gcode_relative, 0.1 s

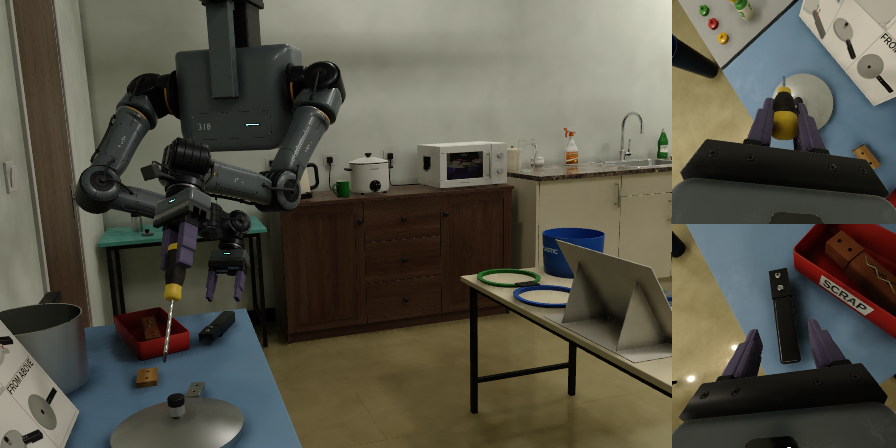R 220 -1 83, 67 4 -75, 6 -100 0, 62. L 697 124 288, 61 11 -79, -29 -89 -35, 29. Base. Camera 1608 592 513, -96 -20 -17, -20 98 -4

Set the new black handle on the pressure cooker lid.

T2 G91 G1 X0.0 Y0.0 Z0.0 A0.0 B0.0 C0.0 S0.0
